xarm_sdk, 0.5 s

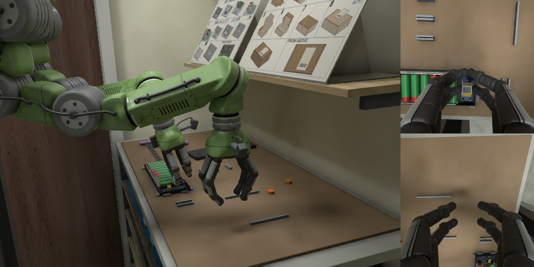R 464 -347 944, -1 0 -100, -100 0 1, 39, tips 19 -28 146, 18 28 146, -18 27 147, -18 -28 147. L 423 -105 914, 26 1 -97, 0 -100 -1, 0, tips 18 7 146, 18 -5 146, -18 -16 146, -18 16 146. Base. Camera 183 -1042 1279, 29 92 -25, 95 -32 -5
right.set_servo_cartesian([464.2, -346.5, 944.2, 179.6, -0.1, -90.3])
right.set_gripper_position(263)
right.move_thumb(18.5, -27.6, 146.4)
right.move_index(18.4, 27.5, 146.3)
right.move_middle(-18.4, 27.4, 146.6)
right.move_ring(-18.4, -27.6, 146.7)
left.set_servo_cartesian([422.9, -104.7, 914.3, -179.5, -14.9, 0.1])
left.set_gripper_position(0)
left.move_thumb(18.3, 7.4, 146.2)
left.move_index(18.4, -5.5, 146.1)
left.move_middle(-18.4, -16.4, 146.2)
left.move_ring(-18.4, 16.2, 146.4)
base.move(0.0, 0.0, 0.0)

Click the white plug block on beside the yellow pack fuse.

right.set_servo_cartesian([464.0, -346.4, 944.2, 179.6, -0.1, -90.3])
right.set_gripper_position(267)
right.move_thumb(18.5, -27.8, 146.4)
right.move_index(18.4, 27.8, 146.3)
right.move_middle(-18.4, 27.8, 146.6)
right.move_ring(-18.4, -28.2, 146.6)
left.set_servo_cartesian([424.0, -104.8, 911.1, -178.9, -14.2, -0.3])
left.set_gripper_position(3)
left.move_thumb(18.3, 5.1, 145.3)
left.move_index(18.4, -1.7, 144.3)
left.move_middle(-18.4, -12.2, 144.8)
left.move_ring(-18.4, 11.8, 144.8)
base.move(0.1, -0.2, 0.0)
